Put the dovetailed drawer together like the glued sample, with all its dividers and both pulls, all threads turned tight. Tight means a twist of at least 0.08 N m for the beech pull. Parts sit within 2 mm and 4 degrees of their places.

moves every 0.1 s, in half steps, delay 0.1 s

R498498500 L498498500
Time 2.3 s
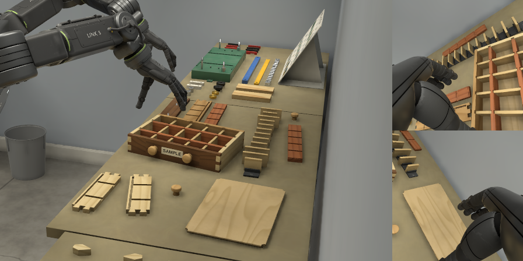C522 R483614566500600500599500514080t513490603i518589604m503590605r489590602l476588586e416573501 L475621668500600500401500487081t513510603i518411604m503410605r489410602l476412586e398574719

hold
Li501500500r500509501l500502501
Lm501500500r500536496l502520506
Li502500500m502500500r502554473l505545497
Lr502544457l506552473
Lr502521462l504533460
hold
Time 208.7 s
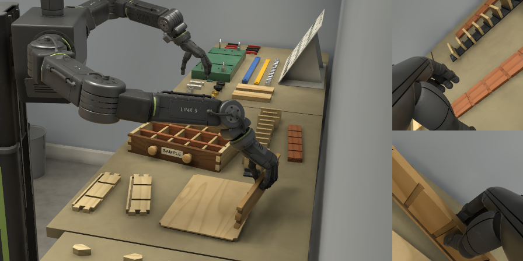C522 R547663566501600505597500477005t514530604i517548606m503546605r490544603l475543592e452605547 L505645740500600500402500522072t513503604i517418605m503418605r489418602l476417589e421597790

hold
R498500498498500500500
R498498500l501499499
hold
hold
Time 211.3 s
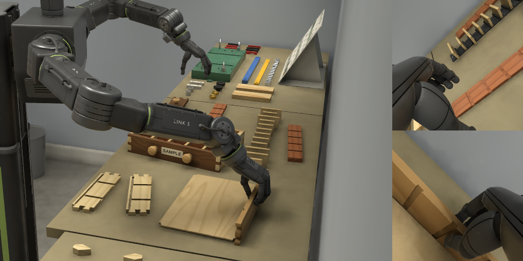C522 R543672565505600500598495483005t513529604i517547605m501546604r490544603l475542591e449608546 L505645740500600500402500522072t513503604i517418605m503418605r489418602l476417589e421597790

hold
R494498502
R492498502500498500500
R490498504
hold
hold
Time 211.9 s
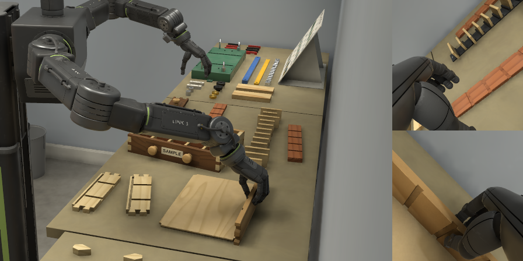C522 R542672565505600500599495485005t513529604i517547605m501546604r490544603l475542591e448608545 L505645740500600500402500522072t513503604i517418605m503418605r489418602l476417589e421597790

hold
hold
Rt497521491i499486494m502494497r500497499l500499500 L498500514500498500500t499505500i500495500m500495500r500495500l500496498
Rt501500500i500499500m500499500r500499500l501500500 L497504528500496500500t500507499i500493499m500493500r500494500l500495497
Rt500499500i500501500m500501500r500501500l500501500 L498510556500494500500t500505499i500495499r500494500l500496498
Rt500499500i501502500m499502500r500502500l500502500 L500514582500492498500
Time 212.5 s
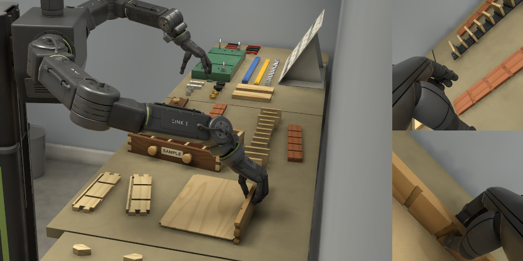C522 R542672565505600500599495485008t514527604i517548606m501546605r490544603l475542591e448608545 L505645742500600500402500520081t513508604i518412605m503413606r489413602l477414587e420598790

Rt499499500i500502500m499503500r500503500l499503500 L501520606500488498500
R498496500i500503500m499503500r500503500l499504500 L501524624500486500500
R498482500t499493500i500508500m499509500r499512501l500511500 L502526634500484500500
R498464500t500489500i500513500m501512500r499514500l500517500 L502524636500486500500
R494438502t500486500i500515500m502515501r500516500l501519500 L500524638502484500500
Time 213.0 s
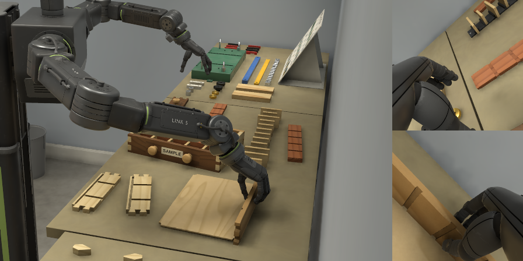C522 R542671565505600500599495485019t513522605i517554606m500553605r489552603l475551592e448608545 L505650765500600499401500512081t513509603i517413605m503412605r489411602l476413586e412601792

R490416508500496500500t500491500m502511500l501514500 L500524638502484500500
R479402521500492502500m502507500r501508499l502507500 L500526638502484500500
R467396531500486502500l501504500 L502526636502484498500
R449398547500478504500 L502526636502486498500
R438400560500472504500e464470483 L502524636502486498500
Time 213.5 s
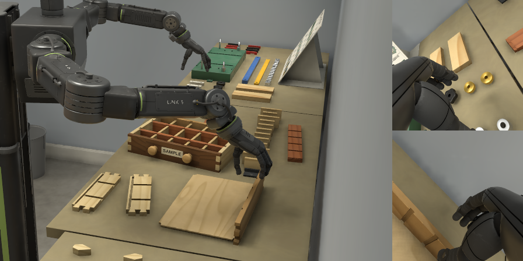C522 R538654569504600500599496489043t513511605i517567606m503567605r490567602l477569592e444604543 L506655793500600499400500501081t513509603i517413605m503412605r489411602l476413586e408603792

R428404568500468504500e466470485 L501522628502486500500
R424406570500468504500e478480493 L501520614502486500500e538492495
R428414568500470504500e474480493 L500516586502490500500e536494495
R434424560500472504500 L502508560502492498500e528494495
R449440545500478502500 L501504534
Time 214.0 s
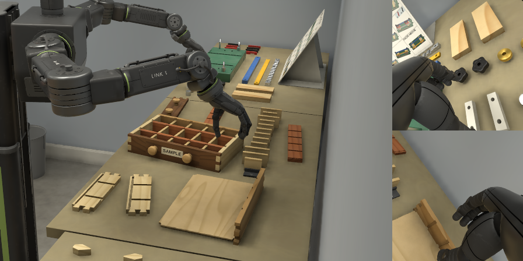C522 R525635582502600500599498510043t513511605i517567606m503567605r490568602l477569592e437599539 L506660817500600499400500493081t513509603i517413605m503412605r489411602l476413586e414602791

R463458533500484502500
R478476519
R488488508
hold
hold
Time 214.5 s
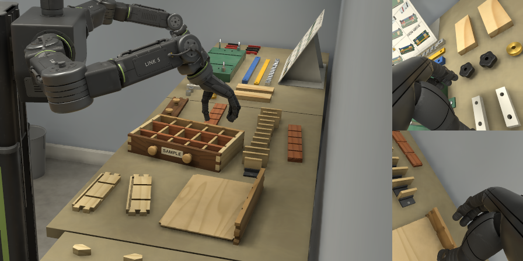C522 R519628588501600500598499519043t513511605i517567606m503567605r490568602l477569592e435597539 L506661820501600500400501491081t513509603i517413605m503412605r489411602l476413586e416602791

hold
hold
hold
R498500498
hold
R498500496
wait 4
B494497496
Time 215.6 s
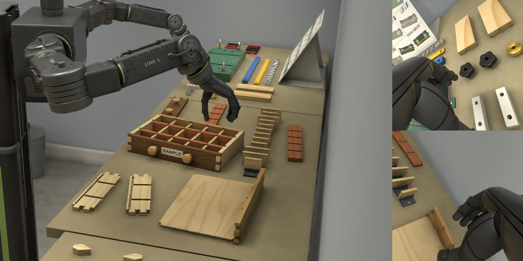C522 R519628587501600500598499519043t513511605i517567606m503567605r490568602l477569592e435597539 L506661820501600500400501491081t513509603i517413605m503412605r489411602l476413586e416602791

B485491489
B474484481
B464478474
B455473468
B450470464
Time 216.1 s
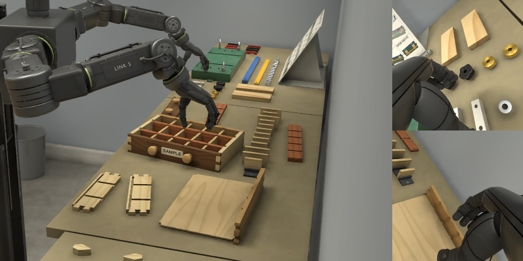C522 R501628571501600500599499512043t513511605i517567606m503567605r490568602l477569592e418597529 L504661804500600500400500498081t513509603i517413605m503412605r489411602l476413586e412602783

B447468462
B445468461
B446469461
B450471464
B456474468
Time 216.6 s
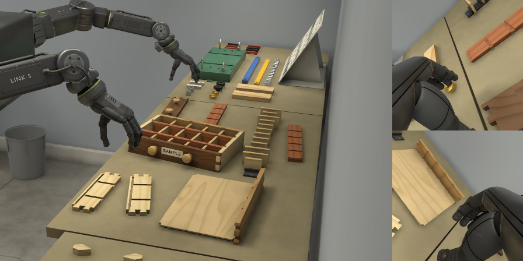C522 R458628538501600500600499498043t513511605i517567606m503567605r490568602l477569592e371597509 L494660768501600500401501512081t513509603i517413605m503412605r489411602l476413586e401602761

B463478473
R504500504 B473483480
B484489488
B494496495
hold
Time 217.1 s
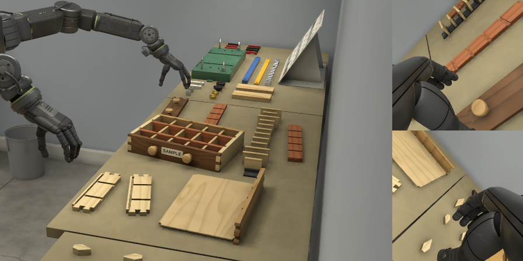C522 R432628523502600500600498490043t513511605i517567606m503567605r490568602l477569592e340597500 L486660749501600500402501520081t513509603i517413605m503412605r489411602l476413586e393602748

hold
hold
hold
hold
hold
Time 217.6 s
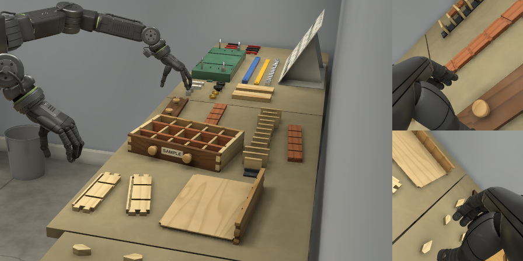C522 R434628524501600500600499490043t513511605i517567606m503567605r490568602l477569592e340597500 L487661750501600500402501520081t513509603i517413605m503412605r489411602l476413586e392602748

hold
L500502500t500499501i501500500r500501500
L500514500t500493501i500504500m500504500r500505500l500504502
L500534500i500504500r500505500
L502566502t500496501i500502500m500504500r500505500
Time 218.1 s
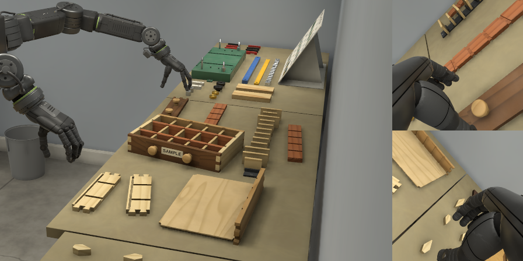C522 R434628524501600500600499490043t513511605i517567606m503567605r490568602l477569592e340597500 L488662750501600500402501520079t513507604i518417606m503414605r489414602l477415587e393602748

L506590502i500499499m500504500r500504500
L506588504
L504572504t500499500i500495499l500497498
L500542502t500498501
L500520500t500482502i500504501m500505500l500502501
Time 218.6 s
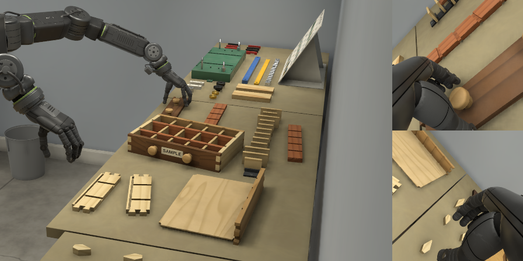C522 R434628524501600500600499490043t513511605i517567606m503567605r490568602l477569592e339597500 L489678750500600500402500520072t513503605i517419607m503418605r489418602l477416587e398606745

Lt500500499i500500499m500501500l500503502
Li500499499
Lt500511498i500496498m500498500l500499500
Ll500501500
hold
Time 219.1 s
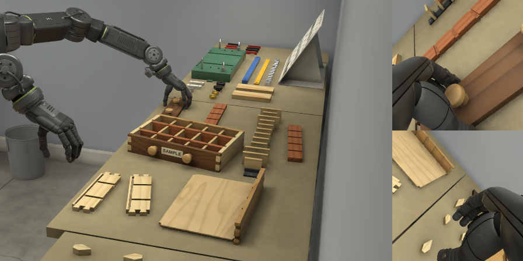C522 R434628524501600500600499490043t513511605i517567606m503567605r490568602l477569592e339597500 L489679750501600500402501520071t513504605i517421607m503420605r489419602l476417588e399607744

hold
Lt500485502i500499500m500503500
Lt501468502i500508501m500508500
Lt502455496i500517501m500512499
Lt502460493i500518501m500511499r500504500l500501500
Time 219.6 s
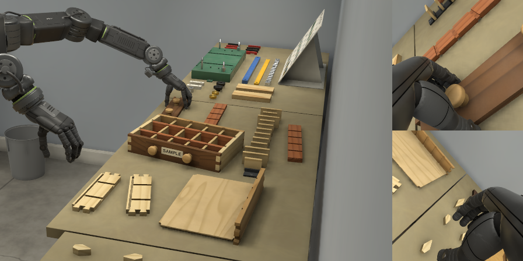C522 R433628524501600500600499490043t513511605i517567606m503567605r490568602l477569592e339597500 L489679750501600500402501520055t513492607i517424608m503424605r489419602l477421590e399607744

Lt503463491i499518500m500512499
R500498502 L498500498500500500500i499519500m500512498
R504496510502500500500 L498494498t503464490i499520500m500513498r500502500
R513494524504500502500 L498482498500500500500m501514498
R527490545510500504500 L498458500i500521499r500502500l499498499
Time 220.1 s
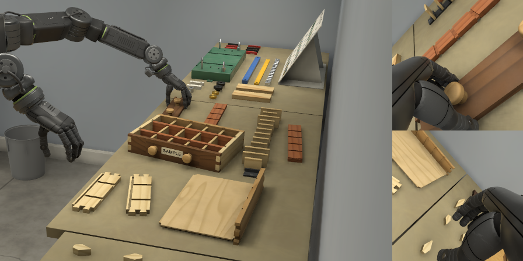C522 R434628524501600501600499490043t513511605i517567606m503567605r490568602l477569592e340597500 L489679750500600500402500520052t513489607i517424608m503424605r489422602l478425591e399607744

R540486567516500506500 L498430500t503464489r500507500
R552484589520502505500 L496400500
R563482602522502507500 L498378498
R567480612524502507500e603478533 L496366498r500504500
R569478614526500507500e605476541 L498362496
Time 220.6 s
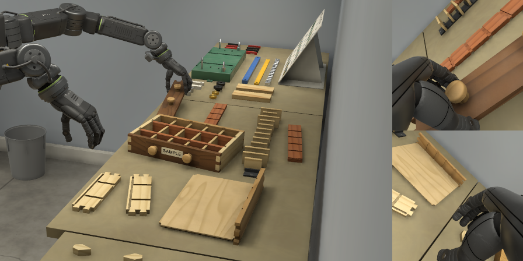C522 R444625540496599512599505490043t513511605i517567606m503567605r490568602l477569592e353594503 L489662750500600500402500520052t514489606i517425607m503425605r489424602l478425592e395603746

R569478616526500507500 L496372484500502496500
R569478616526500507500 L493386466500502492500
R569478614526500507500 L488410436502506484500t500463490r500503500
R569478614526502507500 L486434408503508476500
R569478614526502507500e590490572 L481454384503510468500
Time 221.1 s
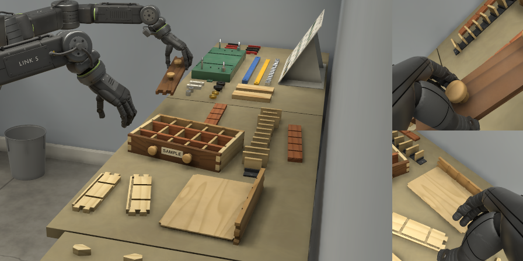C522 R458620565490595530599513491043t513511605i517567606m503567605r490568602l477569592e374590513 L489639744506600501402505521052t514489606i517425607m503425605r489424602l478425592e390599749

R569478614526502507500 L480468368503512462500
R569480614526502507500 L478476361503514460500r501505500
R569480614526502507500 L478478357503516460500
R565482606524502507500 L478480355501516460500
R559482594522500505500 L478480353501516460500
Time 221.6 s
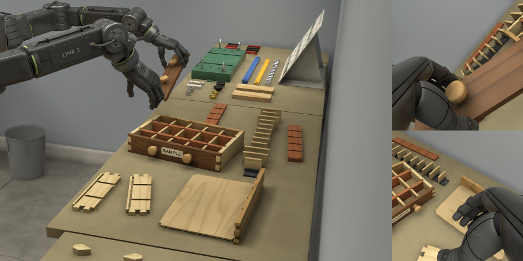C522 R473616589484587547597521494043t513511605i517567606m503567605r490568602l477569592e392589529 L486633718532595504409529530052t513489606i517425607m504425605r490424602l478425592e382602752

R544486573518500504500 L478482353501514460500
R529490551 L478480355503514460500
R515494526508502500500e517504532 L478480355503516460500e547486481
Re506492514 L478480355503516460500
R500498502 L478478357503516460500
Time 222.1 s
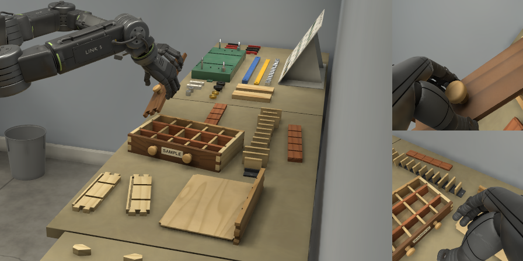C522 R481614602481581555597525496043t513511605i517567606m503567605r490568602l477569592e401590542 L484630689557582502424552539052t512489606i517425607m504425605r490424602l477424591e386602751

L478480357503514460500
L480482358501514460500
L480482358501514458500e596492433
L480480356503514458500
L480480356503514460500
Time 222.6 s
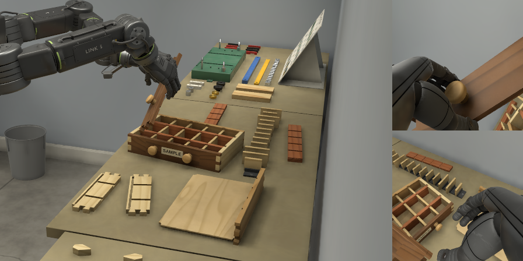C522 R481614603482581556597525495043t513511605i517567606m503567605r490568602l477569592e401589543 L482626660578563498445569547052t512489606i517425607m504425605r490424602l477424591e403599742

L480482356503514460500
L480482360503514460500e587514398
L480484368503514462500e577512394
L483484382503512466500
L486488408501510474500e544522425
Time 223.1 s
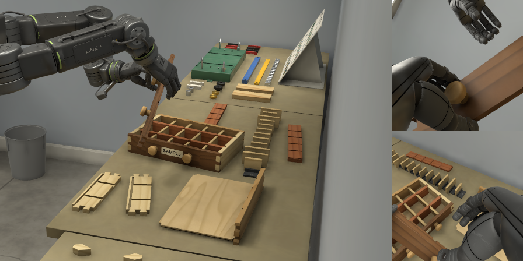C522 R481614603482581556597525495043t513511605i517567606m503567605r490568602l477569592e401589543 L479622631591540492471579554052t512490606i518425607m504425605r490424602l477424591e422600722

Re502506504 L490492436502508482500e527530449
L493494464t503463490i500519500m500513499r499505500e513524472
L496496484500502494500e506514488
Le502510496
hold
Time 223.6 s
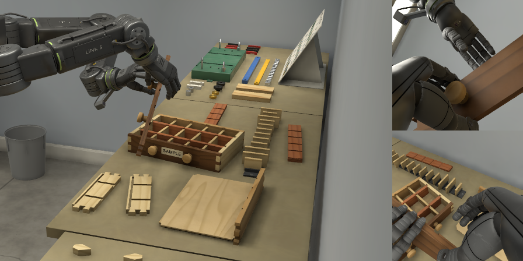C522 R481614603482581556597525495043t513511605i517567606m503567605r490568602l477569592e401589543 L478620621595530488481581556052t512489606i518425608m504424605r489424602l477424591e427604712

hold
hold
hold
R494508504t500506500i500495500m500495500r500495500l500495500
R490520512502498500500
R487538524i500495500m500495500r500495500l500495500
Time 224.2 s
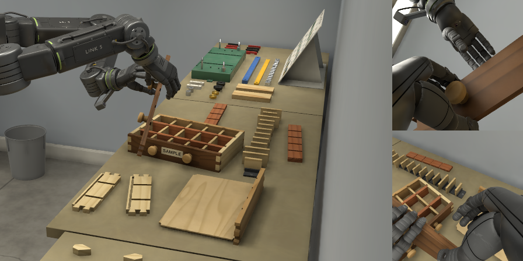C522 R481614603482581556597525495041t513512605i517567606m503566605r490567602l477568592e401589543 L478620621595529488482581555052t512489606i518425608m504425605r489424602l477424591e427605712

R485550532502498502500t500505500i500494500m500495500r500495500l500495500
R487548532t500504500i500493500m500495500r500495500l500495500
R487540528t500504500i500493500m500495500r500495500l500495500
R490524518t500504500i500493500m500495500r500495500l500495500
Rt500505500i500493500m500495500r500495500l500495500
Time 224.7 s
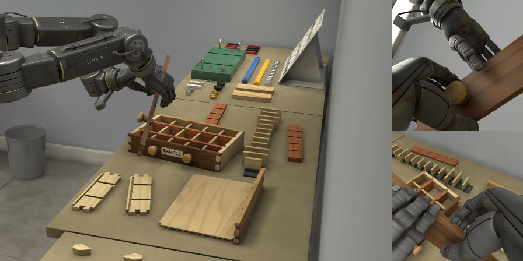C522 R479623608481580556597526497025t513520605i517557606m503558605r490559602l477560592e401593543 L478620621595530488481581555052t512489606i518425608m504425605r489424602l477424591e427605712

R496504502t500505500i500493499m500495500r500495500l500495500
Rt500505500i500493499m500495500r500495500l500495500
Rt500505500i500493500m500495500r500495500l500495500
Rt500505500i500499500m500495500r500495500l500495500
Rt499500500i500500499m500495500r500495500l500495500
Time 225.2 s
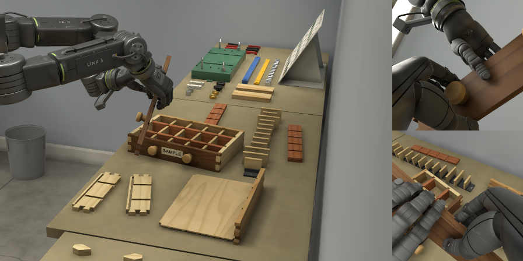C522 R478624609481580556597526497011t513526605i517548606m503550605r490551602l477552592e402594543 L478620621595530488482581555052t513490606i518425608m504425605r489424602l477424591e427605712

Rm500495500r500495500l500495500 Lt504463490i499519499r501504500
Rt501511497i500491498m501498499r500493500l500493500
Rt503529488i499482494m501495497
Rt506542476i498476489m501492494r501494497 Lt501480497i499509500m500507499r500502500l500499500
Rt507544472i498475486m500491494r501492496l501497499 Lt499500500i500500501m500501500r499500500l500499500
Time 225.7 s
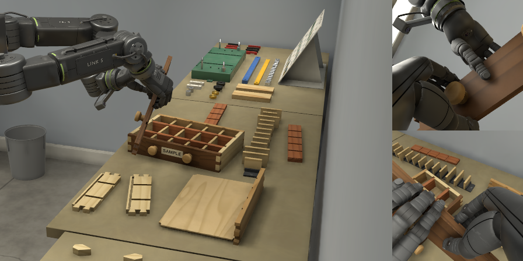C522 R478624609481580556597526497007t513526605i518546606m504546605r489545603l476544592e402594543 L478620621595530488482581556052t513490606i518425607m504425605r490424602l477424591e427605712

Ri497474486m500491495 L498498498t500501500i500499500m500499500r500499500
Rt506543472r501494497 L496498498t500501500i500499500m500498500r500498500l500499499
Rr502494497 Lt500501501i500499500m500497500r500497500l500498499
Rt504542473i497471484 Lt500501501i500496499m500497500r500496500l500496499
R496498500 L490496500i501495499
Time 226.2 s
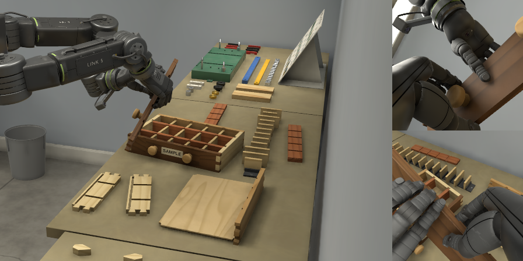C522 R478624609481580556597526497005t515529604i518548607m503546604r490543602l477542591e402594543 L478620621595529488482581555058t513494606i518425608m504423605r490422602l478424591e427605712

L482494502i500498500
L468490507500500502500t500499500i500499500m500499500e494510510
R498500498 L454488511500500504500i500502500e489522522
R500508492496502498500 L447490521500498510500t500505499i500498499m500495500r500495500l499496498e483528530
R506522482490502496500t503540474i497470483r500495497 L449496533503498520500t500509498i500495498m500495500r500496500e477518541
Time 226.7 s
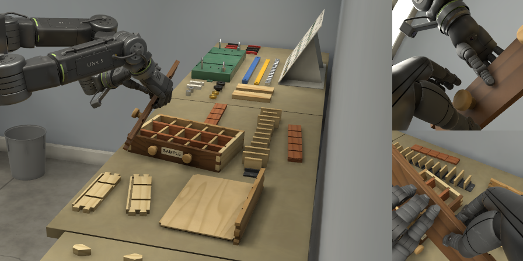C522 R478625609481580556597526497005t515529604i518548607m503546604r490543602l477542591e402595543 L474619621595530488481581555059t513494607i518423608m504420605r490419602l477420590e427606714

R511546468480504493500 L459506545503496530500t500509498i500493498e473504549
R519570453470504491500 L474518557501496538500t500507499i500495499e467490553
R526588439460506489500 L486524564501494544500t500504499i500497499
R530600431456506487500 L492530568501494548500i500498500
R532606429452506487500 L494530570501494550500t500501500
